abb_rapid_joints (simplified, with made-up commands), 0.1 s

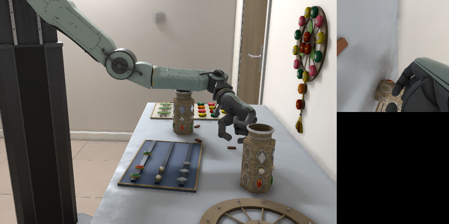R joints -58 41 45 -65 -75 13, 614 443 77, 46 -74 -49, 83 55 -7, 6, tips 22 38 129, 24 74 130, 8 52 90, -14 48 80. Torso joints 644. Camera 1261 -188 431, -82 50 -29, 52 85 1
MoveAbsJ [-58.1,41.0,44.9,-64.5,-74.6,12.8], v10, fine, tool0;
g_MoveTo 6.2;
Set_thumb [22.4,38.1,128.8];
Set_index [24.0,74.3,130.2];
Set_middle [8.2,52.5,89.8];
Set_ring [-13.8,48.5,79.6];
Set_torso [643.7];

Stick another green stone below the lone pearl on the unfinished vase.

MoveAbsJ [-58.1,36.5,54.2,-62.0,-79.1,17.0], v400, fine, tool0;
g_MoveTo 5.8;
Set_thumb [22.4,38.0,128.7];
Set_middle [8.2,52.5,89.9];
Set_ring [-13.8,48.5,79.7];
